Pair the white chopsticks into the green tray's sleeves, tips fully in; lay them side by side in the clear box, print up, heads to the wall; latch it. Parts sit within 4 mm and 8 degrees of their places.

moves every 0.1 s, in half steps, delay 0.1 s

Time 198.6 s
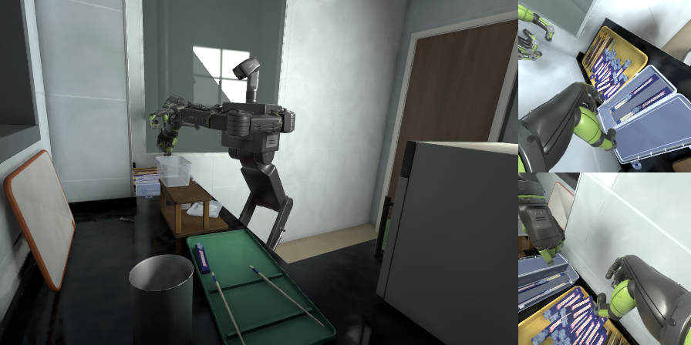C514 R370534592497596473444476421019t517523607i517571608m506544574r490541566l478539560e404510697 L399555547483597482549492413033t517486610i515419614m506456575r491460566l479461560e485514503

L520430478528490503500t500489497i501510494
L522430478528490503500t500497499i500499500
L522434480526490503500t500498499i501502499m500500498r500500498l500500499
L515458488518494502500i501505499m500500499r499500500l500499500
L506486497i500506499l500499500
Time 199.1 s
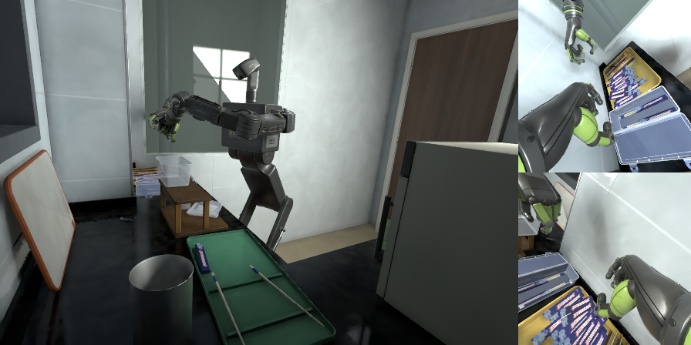C514 R370534592497596473444476421019t517523607i517571608m506544574r490541566l478539560e404510697 L404539543481598503556513418022t517478606i517425608m506456574r491460565l479461559e492514498

Lt500498500i500504500m500500501r500500501l500500501
Lt500499500l500501500
Lt500496500i500503499m500500498r500499498l500500498
Lt500501500i500501500m501500500r500499500l500500499
Lt500501500m500500501
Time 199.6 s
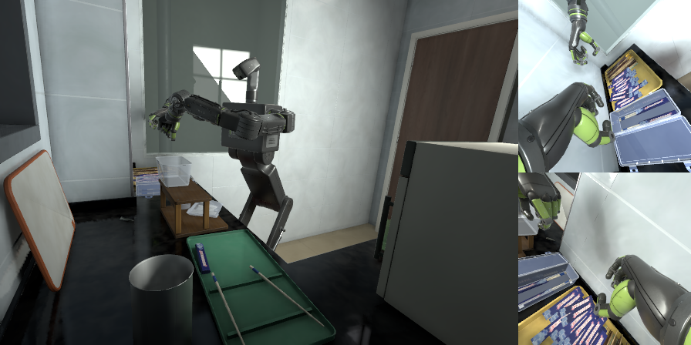C514 R370534592497596473444476421019t517523607i517571608m506544574r490541566l478539560e404510697 L404538543481598504556514419016t517475606i517432607m506456573r490459565l478461559e493514497

Lt501500500m500500501r500500501l501500501e491518507
Li500499500e487536511
Lt500499500e484542516
hold
hold
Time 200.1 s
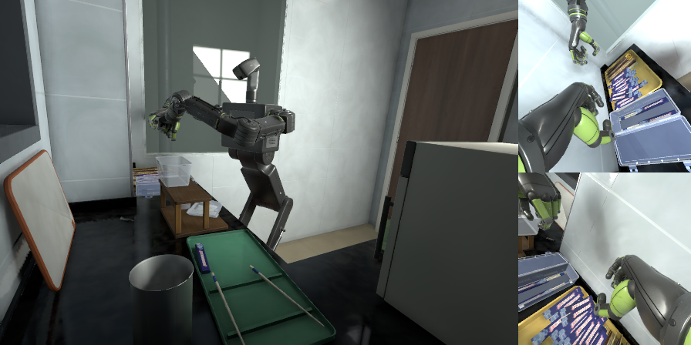C514 R370534592497596473444476421019t517523607i517571608m506544574r490541566l478539560e404510697 L404538543481598504556514419016t517475606i517431607m506456574r490459566l479461559e491522499

hold
B501502501
B504510506
L504498500500500500500 B509522514
B514534522
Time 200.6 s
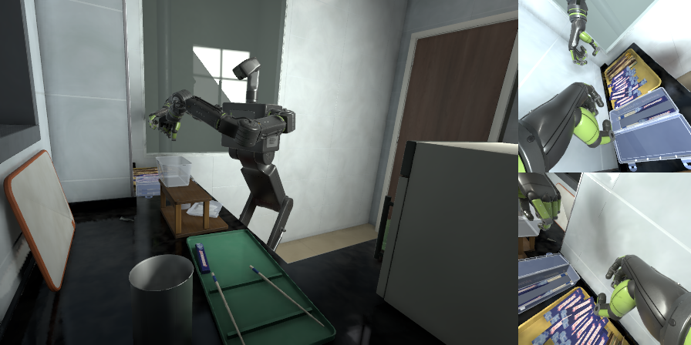C514 R372534587498596472445476420019t517523607i517571608m506544574r490541566l478539560e405510691 L407538539481598503558513420016t517475606i517431607m506456574r490459566l479461559e496522495

B518545528
B521553532
B523556535
B523555535
B521551532
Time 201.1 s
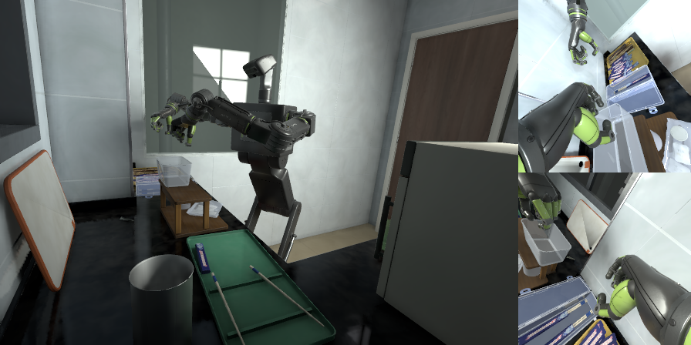C514 R394534545501596473456476413019t517523607i517571608m506544574r490541566l478539560e412510654 L434538501481598502567515427016t517475606i517431607m506456574r490459566l479461559e526522471

B518545528
B514536523
B509523515
B504511507
B505506505
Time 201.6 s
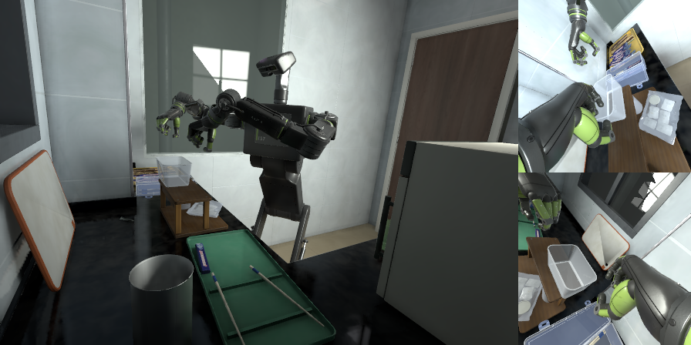C514 R409534523503596473462476411019t517523607i517571608m506544574r490541566l478539560e419510634 L452538482480598500572515432016t517475606i517431607m506456574r490459566l479461559e545521459

B513511511
B523522520
B531532528
B538539534
B541542538
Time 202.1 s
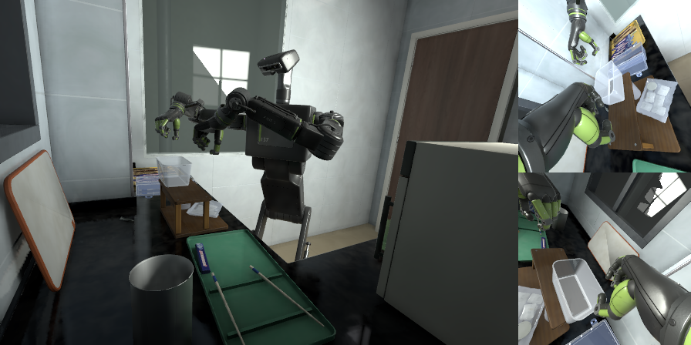C514 R419534497506596473470476408019t517523607i517571608m506544574r490541566l478539560e420510606 L466538459481598498578514439016t517475606i517431607m506456574r490459566l479461559e562522443

B541542537
B537539534
B531532529
B523523522
B514514513
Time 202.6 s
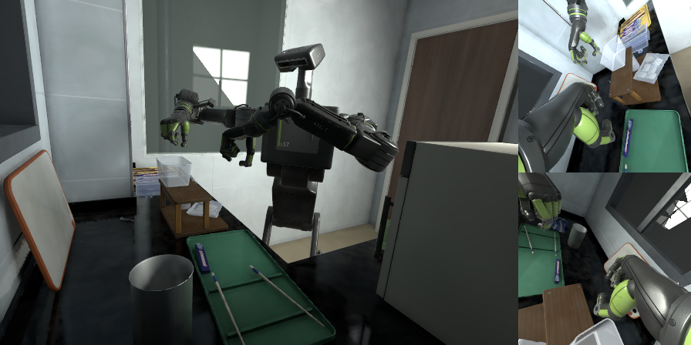C514 R438534461508596474480476405019t517523607i517571608m506544574r490541566l478539560e426510574 L488538429481598497584515448016t517475606i517431607m506456574r490459566l479461559e583521426

hold
hold
hold
hold
hold
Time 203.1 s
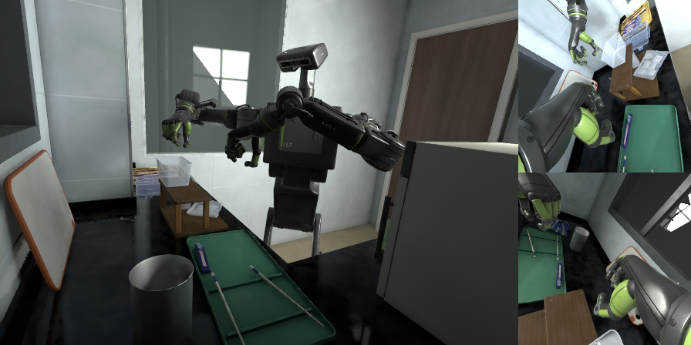C514 R439534459509596474481476405019t517523607i517571608m506544574r490541566l478539560e428510568 L490538428481598496585514449016t517475606i517431607m506456574r490459566l479461559e588521423

hold
hold
hold
hold
L485540495504480496500
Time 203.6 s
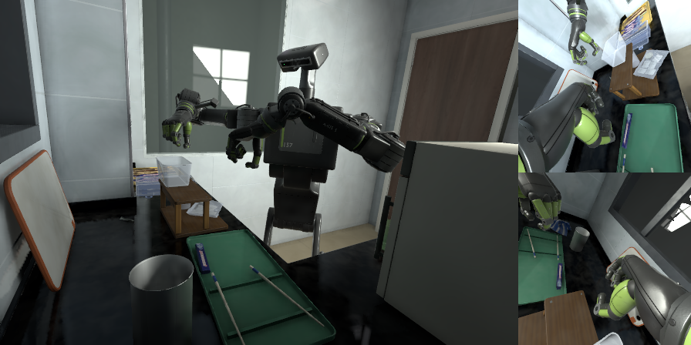C514 R440534458509596474482476405019t517523607i517571608m506544574r490541566l478539560e428510567 L491538427481598496585514449016t517475606i517431607m506456574r490459566l479461559e588521423

L470582487507458491500
L464598484509450491500
L462598484509450491500
L462598486511450493500
L464596486512450495500
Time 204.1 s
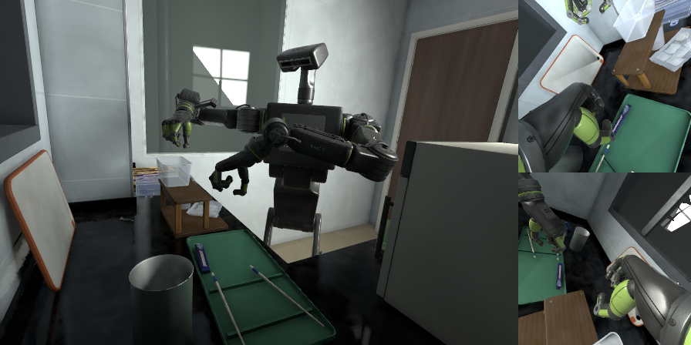C514 R440534457509596474482476405019t517523607i517571608m506544574r490541566l478539560e428510567 L481564422491600500599509491016t517475606i517431607m506456574r490459566l479461559e583531426

L464596486512448495500e467522515
L466596485512450495500e463504512
L472590487508460497500e463512516
L481584490506472497500e470530523
L491570495502484500500e480532520
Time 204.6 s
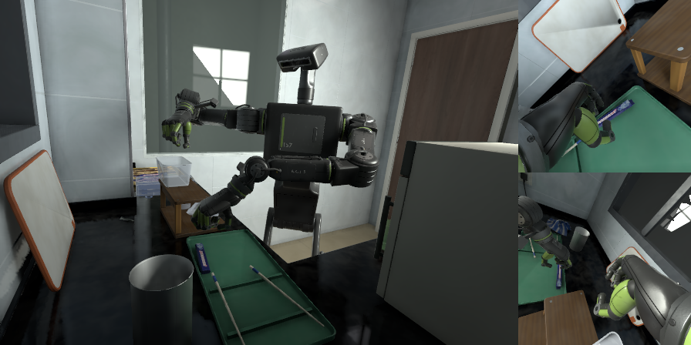C514 R440534457509596474482476405019t517523607i517571608m506544574r490541566l478539560e428510567 L472589419494600507595503530016t517475606i517431607m506456574r490459566l479461559e574537431

L500556500e490526515
L502536502
L504518502
L502506502
hold
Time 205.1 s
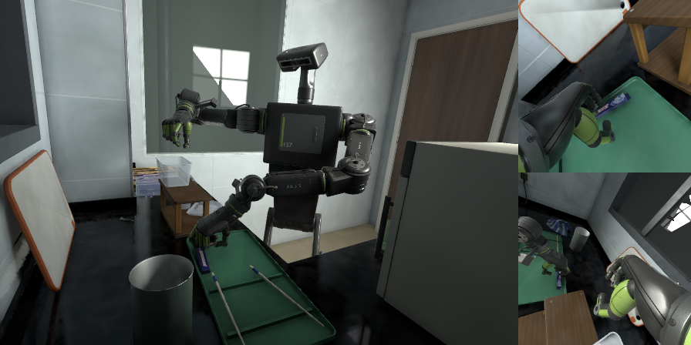C514 R440534457509596474482476405019t517523607i517571608m506544574r490541566l478539560e428509567 L472598419494600507594504533016t517475606i517431607m506456574r490459566l479461559e573541433

hold
hold
L502502504
L501506506
L501508506
L500508502
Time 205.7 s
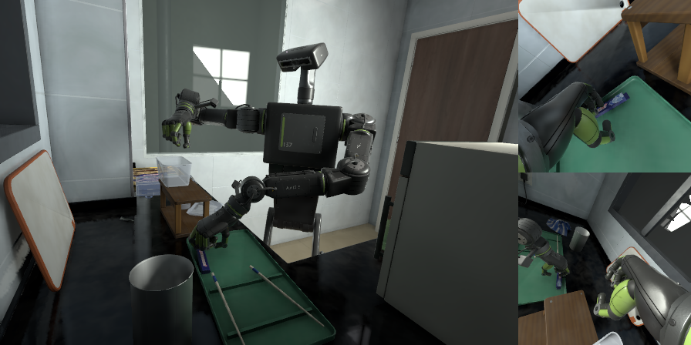C514 R440534458509596474482476405019t517523607i517571608m506544574r490541566l478539560e428509567 L472600419494600507594504533016t517475606i517431607m506456574r490459566l479461559e573542433

L502508502
L502506502
L502502502
hold
L502498502
hold
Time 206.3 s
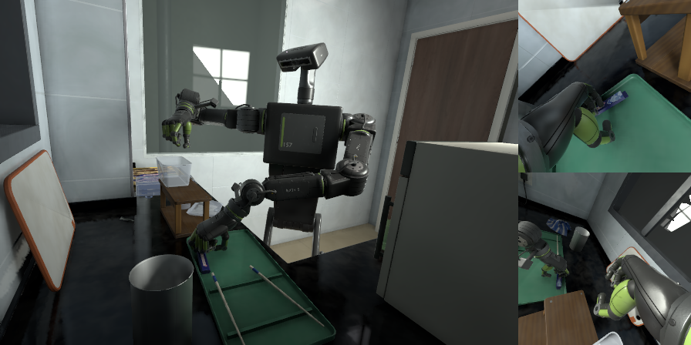C514 R440534458509596474482476405019t517523607i517571608m506544574r490541566l478539560e428509567 L472602419494600507594504533016t517475606i517431607m506456574r490459566l479461559e573543434

L504498502
L513498505
L523498510
L529498509
L527498509
L511492507
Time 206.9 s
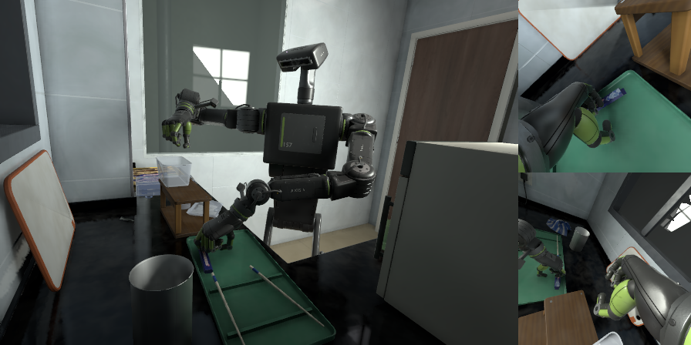C514 R440534458509596474482476405019t517523607i517571608m506544574r490541566l478539560e428509567 L476602421494600507594504533016t517475606i517431607m506456574r490459566l479461559e577544433

L493488507502500498500
L477490508502500496500
L469494509501500494500
L481496506
hold
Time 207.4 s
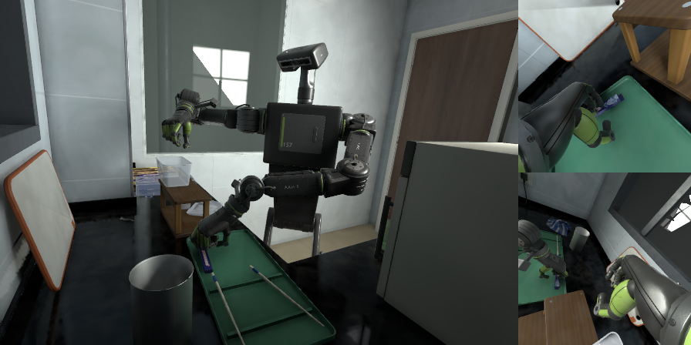C514 R440534458509596474482476405019t517523607i517571608m506544574r490541566l478539560e428510567 L472600423497600508594500533016t517475606i517431607m506456574r490459566l479461559e573542434

hold
L502498502
hold
L504494496500498502500
L510486485499496506500
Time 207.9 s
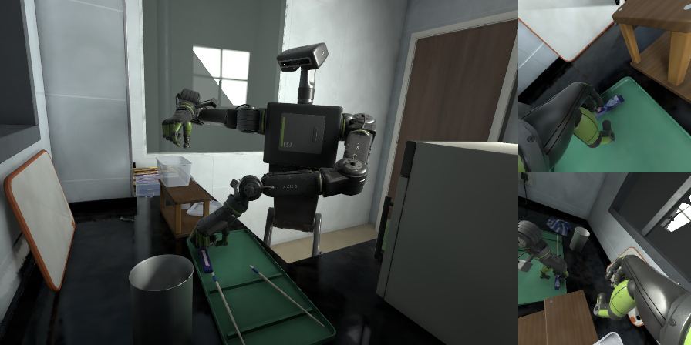C514 R440534457509596474482476405019t517523607i517571608m506544574r490541566l478539560e428509567 L472600423497600508594500533016t517475606i517431607m506456574r490459566l479461559e572542434

L514486482497496506500
L509492491
hold
hold
hold
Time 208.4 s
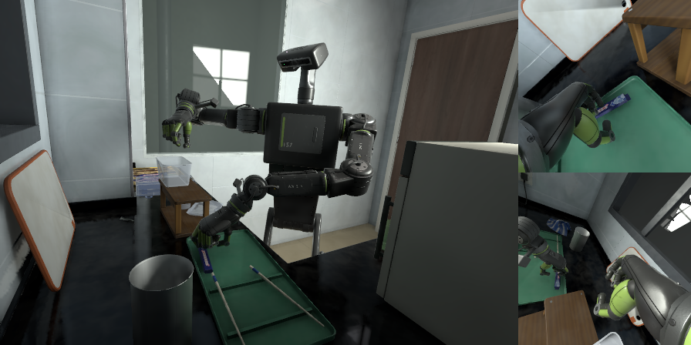C514 R440534457509596474482476405019t517523607i517571608m506544574r490541566l478539560e428509567 L473598420494600507594504535016t517475606i517431607m506456574r490459566l479461559e575542433

hold
hold
L504504500
L502508498
L502510500
L502508502
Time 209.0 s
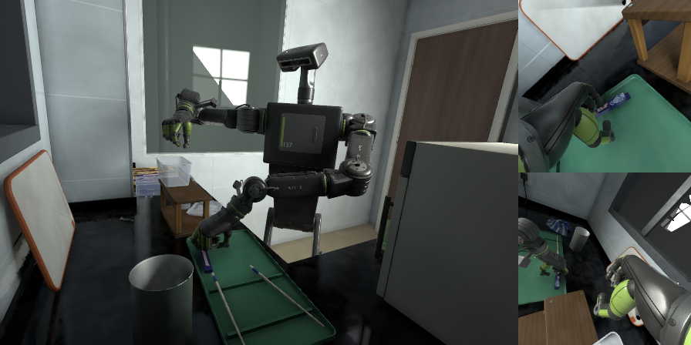C514 R440534458509596474482476405019t517523607i517571608m506544574r490541566l478539560e428509567 L473600419494600507594503535016t517475606i517431607m506456574r490459566l479461559e575543433

L502508502
L502506502
hold
L502500500
Li500500501e496494498
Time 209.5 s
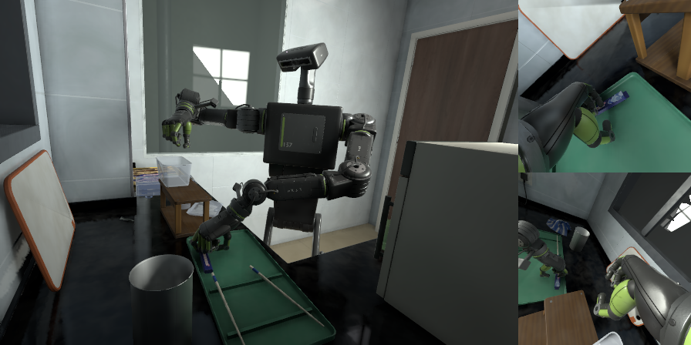C514 R440534458509596474482476405019t517523607i517571608m506544574r490541566l478539560e428509567 L473602419494600507594504535016t517475606i517431607m506456574r490459566l479461559e574544434

hold
hold
L513500505
L521500508i499499501
L525500509
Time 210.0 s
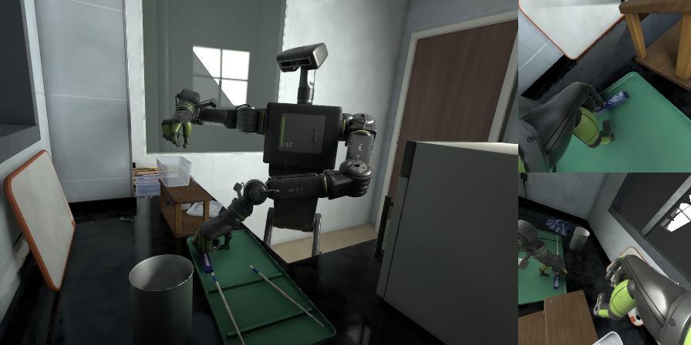C514 R440534458509596474482476405019t517523607i517571608m506544574r490541566l478539560e428510567 L474602420494600507594504535016t517475606i517431607m506456574r490459566l479461559e575543433

L523500510
L509494509502500498500
L493490507
L477490506502500496500
L471494509502500496500
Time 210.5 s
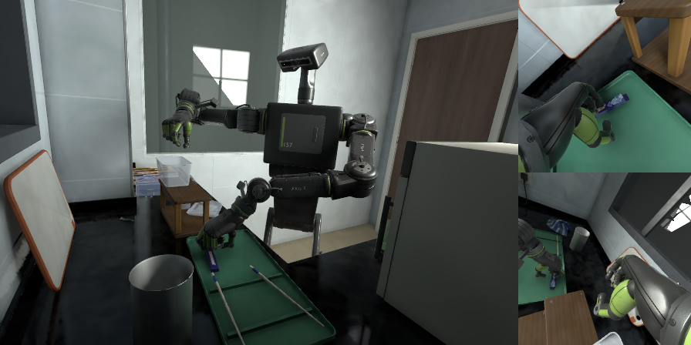C514 R440534457509596474482476405019t517523607i517571608m506544574r490541566l478539560e428510567 L475601422496600508594501535017t517475606i517430608m506456574r490459566l479461559e576543433

L479496508502500498500
hold
Li500501499
hold
hold
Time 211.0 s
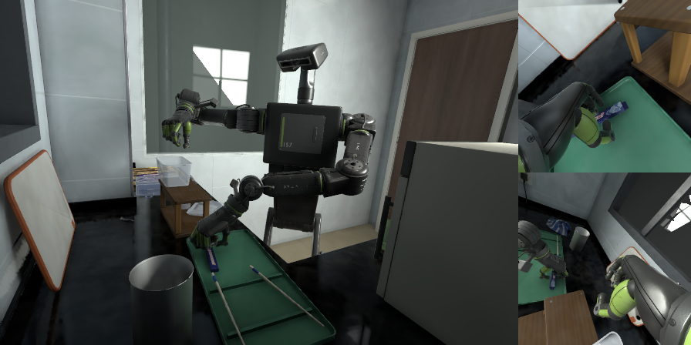C514 R440534457509596474482476405019t517523607i517571608m506544574r490541566l478539560e428510567 L472600423497600509594500535016t517475606i517431607m506456574r490459566l479461559e572542434

hold
L500504500
L500510500
L500512502
L502508502
L502508500
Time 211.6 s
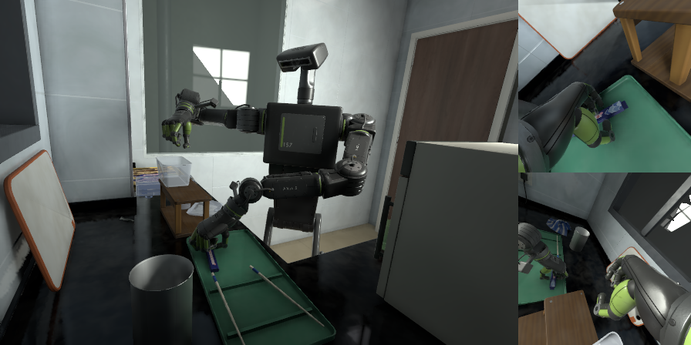C514 R440534458509596474482476405019t517523607i517571608m506544574r490541566l478539560e428510567 L472602423497600509594500535016t517475606i517431607m506456574r490459566l479461559e572543435

L502508500
hold
hold
Rt500505500i500495500 Lt501495500i501504500
L504496502
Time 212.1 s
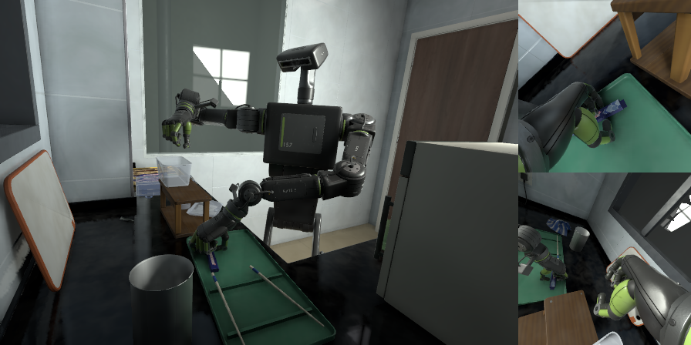C514 R440534458509596474482476405019t517524607i517571608m506544574r490541566l478539560e428510567 L472604423497600509594500535016t517475606i517431607m506456574r490459566l479461559e571544435

Ri500495500 Li500504500
Ri501495500 L502496500i500504500
Lt500502500i500501500
Rt500501500 Lt499500499i500502499m500500499r500500499l500500499
Rt501503500i500499500 Lt500497498i501504498m500500497r500500497l500500497
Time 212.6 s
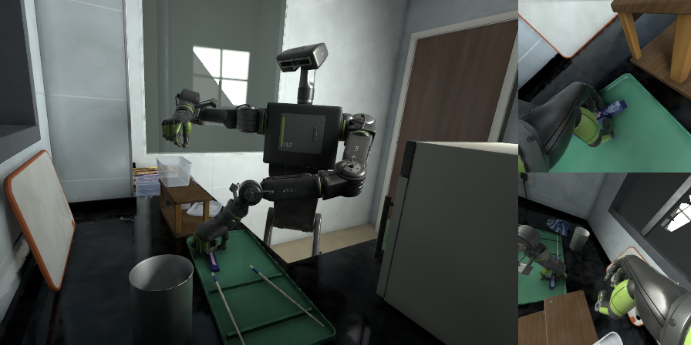C514 R440534458509596474482476405010t517529607i518563608m506543574r490541566l478539560e428510567 L472604423497600509594500535011t518472606i518436608m506457574r490459566l479461559e572544435

Rt500500499i500498499 Lt500495498i501505498
Rt500502500i499500500 Lt500497499m500500497r500500497
Rt500501499i500498499 Lm500500497r500500497l500500498
Rt500501500i500501500 Li500503500m500500497l500499498
R508502495 Lm500500497r500499498
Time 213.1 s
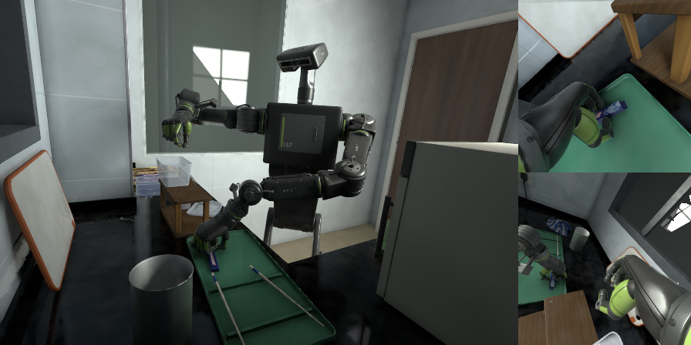C514 R440534458509596474482476405006t517531606i518562607m506543574r490541566l478539560e428510567 L472604423497600509594500535008t517470606i518437607m506456569r490460561l479460555e572544435

R531520473506508499500 Lr500499498l500499499
R555540450512514497500 L502498502
R566548437512518497500 L502484500
R568550435512518497500 L506468499
R568548437512518497500 L524450499496488502500t501497499i501506497e530478477
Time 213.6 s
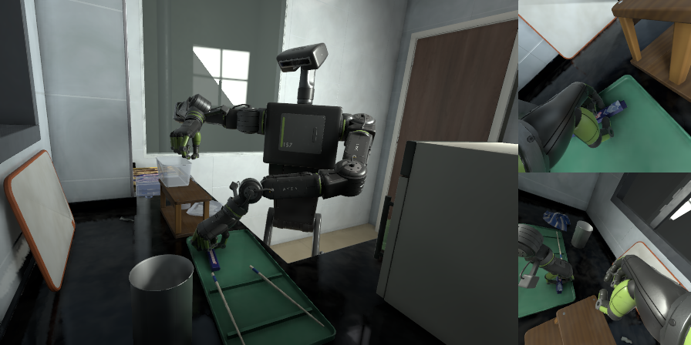C514 R453545445509598482470485406007t517531606i518563607m506543574r490541566l478539560e416508542 L472601423497600508594500535008t517470606i518437608m506456567r490459560l478459554e573543434

R566548441512518497500 L551444503495474507500
R566548441512518495500 L581460504491460509500t500495499i501507497m500499498r500499498l500500498
R568548439514518495500e510518350 L601478505489448511500
R568548439514518497500e525520357 L607486507487442513500
R566548437512518497500 L607488507485442512500t500494497i501507497m500499498r499499498l500499498
